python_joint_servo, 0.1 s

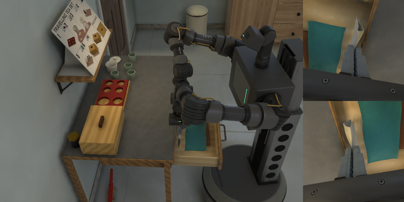R joints 110 12 -112 119 -65 9 117, 426 -92 812, 0 0 -100, -98 19 0, 2. L joints 109 8 -112 110 -65 12 89, 457 64 812, 0 0 -100, 98 -19 0, 2. Torso joints 585. Base. Camera 638 1167 2083, -3 -73 -68, -99 10 -6
right.servo_j([1.923, 0.206, -1.959, 2.083, -1.137, 0.152, 2.034])
right.gripper.move(0.002)
left.servo_j([1.910, 0.137, -1.963, 1.916, -1.138, 0.207, 1.561])
left.gripper.move(0.002)
torso.move(0.585)
base.move(0.000, 0.000, 0.000)

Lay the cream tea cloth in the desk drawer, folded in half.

right.servo_j([1.879, 0.193, -1.993, 2.073, -1.117, 0.098, 2.030])
right.gripper.move(0.005)
left.servo_j([1.864, 0.128, -1.988, 1.908, -1.122, 0.156, 1.557])
left.gripper.move(0.004)
base.move(0.000, 0.000, -0.001)
